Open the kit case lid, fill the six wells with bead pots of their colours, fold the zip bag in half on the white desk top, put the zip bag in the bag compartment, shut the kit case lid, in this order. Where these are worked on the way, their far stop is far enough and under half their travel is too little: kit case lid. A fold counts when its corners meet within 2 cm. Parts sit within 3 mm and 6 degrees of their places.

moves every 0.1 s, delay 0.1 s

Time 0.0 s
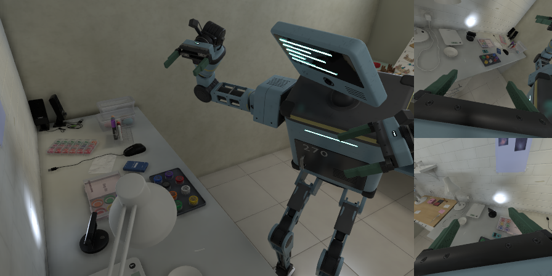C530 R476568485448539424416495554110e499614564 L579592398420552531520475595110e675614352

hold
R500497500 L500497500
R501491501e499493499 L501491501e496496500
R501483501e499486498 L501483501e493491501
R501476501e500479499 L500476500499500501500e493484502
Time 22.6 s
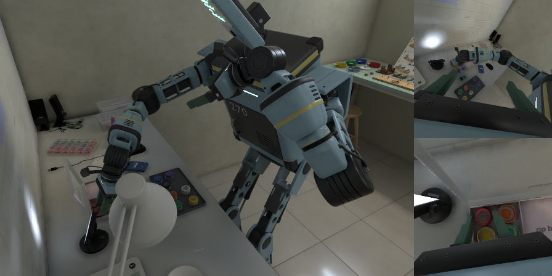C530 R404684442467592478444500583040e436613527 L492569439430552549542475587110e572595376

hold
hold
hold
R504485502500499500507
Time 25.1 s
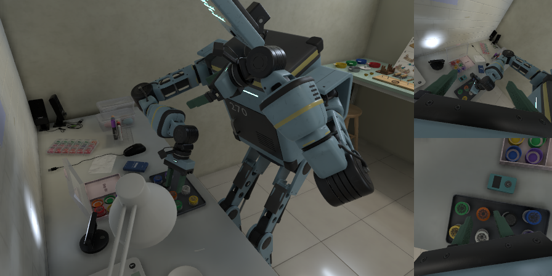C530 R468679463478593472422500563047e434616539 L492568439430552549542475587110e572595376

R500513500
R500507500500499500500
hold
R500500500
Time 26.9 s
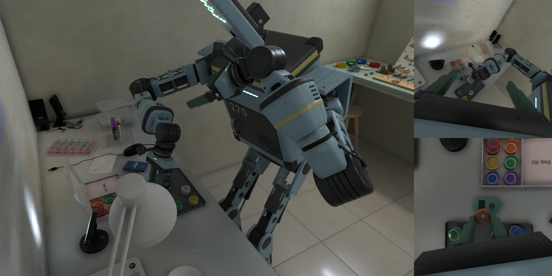C530 R447672461473594477435500576033e430610543 L492568439430552549542475587110e571595376

R451502495500513500500
R452504496500513500500
R452505495500512501500
R453506495500512501500
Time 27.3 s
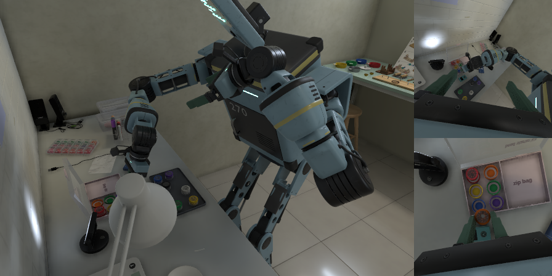C530 R425673459470594483451500587033e430608543 L492569439430552549542475587110e572595376

R459506496499511501500
R468505497499509500500
R481503498500505500500
R493501499
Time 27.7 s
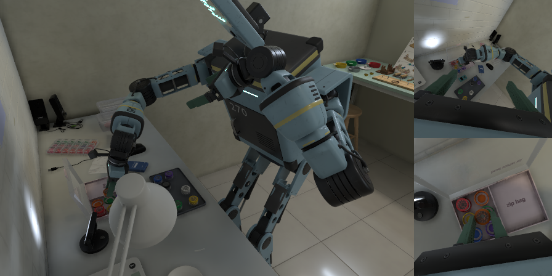C530 R407676457467594488466500594033e431609539 L492568439430552549542475587110e572595376

hold
hold
hold
R490502496
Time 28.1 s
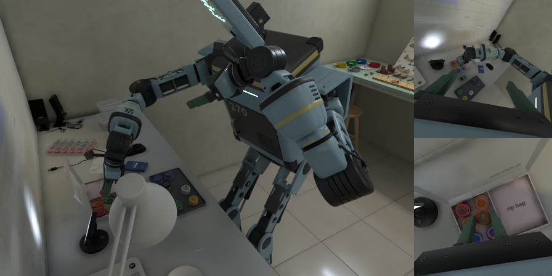C530 R405676457467594489467500594033e431609538 L492568439430552549542475587110e572595376

R480504493
R481510493
R487515495
R495513498
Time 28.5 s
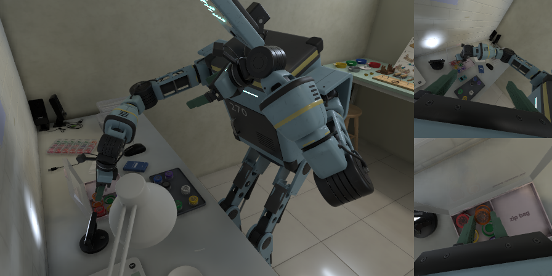C530 R398679454467594489467500595033e433610534 L492569439430552549542475587110e572595376

R498508500
R500506500
R500506499500500500510
R500504499500500500508
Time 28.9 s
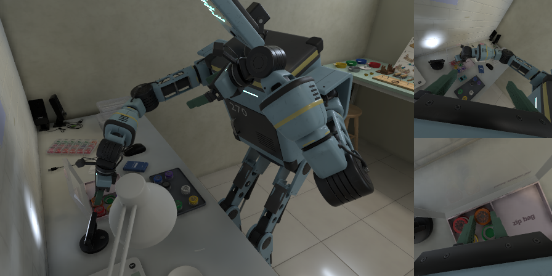C530 R397683454467594489467500595033e434612533 L492568439430552549542475587110e572595376

R500502500
hold
hold
hold
R504485500500500500506
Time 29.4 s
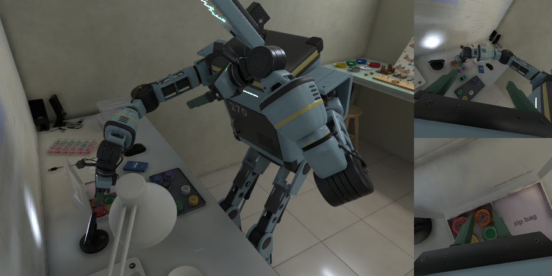C530 R397684454467594489467500594041e434613532 L492568439430552549542475587110e572595376

R511472501e492484508
R526475501500496500500
R542487502500493500500
R550493501500491500500
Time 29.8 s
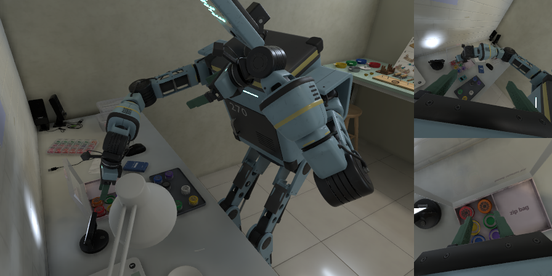C530 R406675454467594487463500593047e432608536 L492568439430552549542475587110e572595376

R551495501500491500500
R552497502501491500500
R552498502501490500500
R552500501500490499500
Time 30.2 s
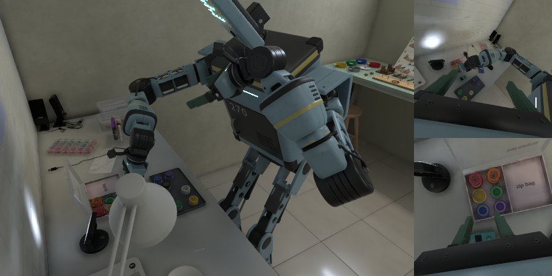C530 R429673455469593483451499587047e431609539 L492568439430552549542475587110e572595376

R551501502500490499500e503502493
R551502502501490499500
R552502501500491500500
R553504502500491500500
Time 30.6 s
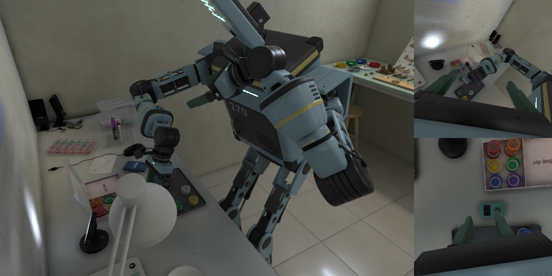C530 R452673456472594478438500579047e432610537 L492568439430552549542475587110e572595376

R551504502500490500500
R551505502501490499500e510508480
R551506502501491499500e512508478
R544505501500492500500e513509480
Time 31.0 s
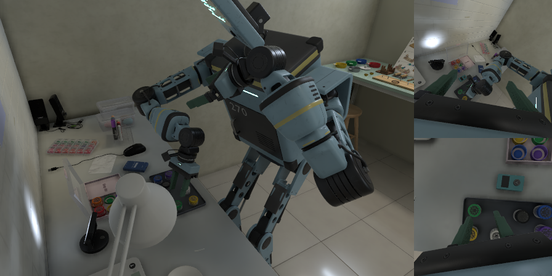C530 R475675457476594475427500569047e436614529 L492569439430552549542475587110e572595376

R536504501500493500500e511508484
R522503502
R508501501500498500500
hold
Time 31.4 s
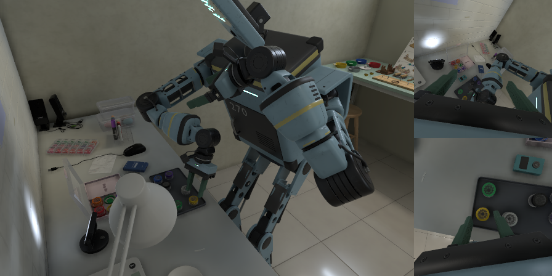C530 R488676458478594473422500563047e441618522 L492569439430552549542475587110e572595376

hold
hold
R499509497
R497517496
R498517497
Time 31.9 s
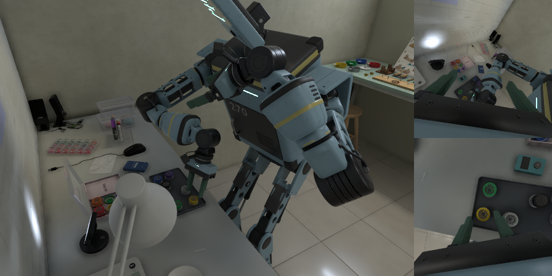C530 R488679457478594473421500562047e442620522 L492568439430552549542475587110e572595376

R499512499500501500500
R500507500
hold
hold
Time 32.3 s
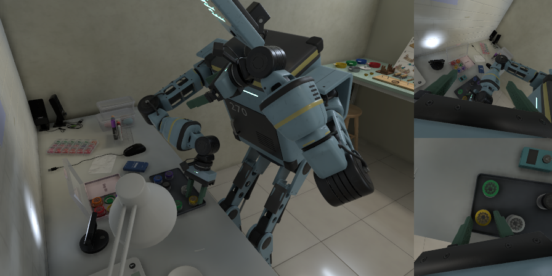C530 R487683456478594473422500563047e442621522 L492568439430552549542475587110e572595376

R500500500500500500482
hold
hold
hold
